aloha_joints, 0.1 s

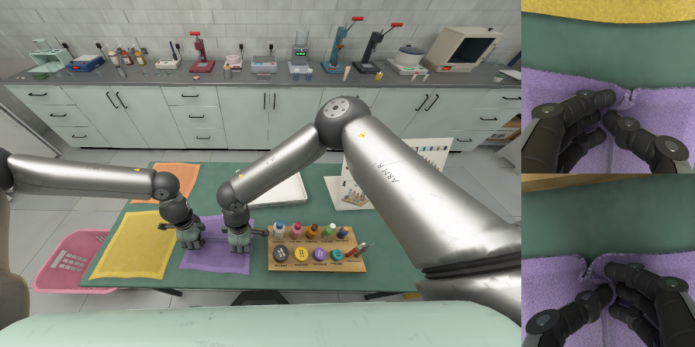R joints 95 -8 -124 104 -55 -2 23, 353 62 19, -2 0 -100, -100 8 2, 1, tips 0 -4 140, 23 6 144, 0 15 146, -23 6 144. L joints 92 47 -126 124 -60 -16 -23, 369 232 20, -2 0 -100, 100 -8 -2, 1, tips 0 4 140, 23 -2 142, 0 -15 147, -23 -8 145. Torso joints 784. Base. Camera 130 0 686, 64 -2 -77, -2 -100 0
[1.612, 0.818, -2.191, 2.162, -1.054, -0.277, -0.394, 0.01, 0.000, 0.004, 0.140, 0.023, -0.002, 0.142, 0.000, -0.015, 0.147, -0.023, -0.008, 0.145, 1.661, -0.133, -2.165, 1.813, -0.952, -0.035, 0.408, 0.01, 0.000, -0.004, 0.140, 0.023, 0.006, 0.144, 0.000, 0.015, 0.146, -0.023, 0.006, 0.144, 0.784, 0.000, 0.000, 0.000]

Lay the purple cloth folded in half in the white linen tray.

[1.609, 0.818, -2.193, 2.158, -1.051, -0.279, -0.396, 0.00, 0.000, -0.011, 0.132, 0.023, 0.001, 0.141, 0.000, 0.003, 0.140, -0.023, 0.003, 0.141, 1.658, -0.135, -2.170, 1.808, -0.952, -0.039, 0.407, 0.00, 0.000, 0.009, 0.133, 0.023, -0.001, 0.141, 0.000, -0.001, 0.141, -0.023, 0.000, 0.141, 0.783, 0.000, 0.000, 0.000]
